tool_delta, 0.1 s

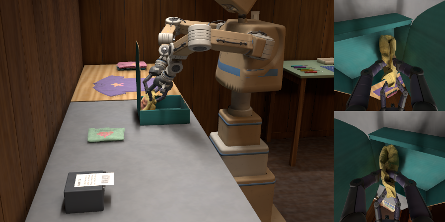R -81 519 1861, -31 83 -47, 90 41 12, 2, tips 0 -19 145, 0 -1 144. L -62 519 1737, -42 83 37, -91 -41 -12, 1, tips 0 12 146, 0 -6 147. Base. Camera 628, 0 32 95, 100 0 0

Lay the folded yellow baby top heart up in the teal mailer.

R500514501495500502498t500526488i500468475 L501486501505501498499t500485494i500521488
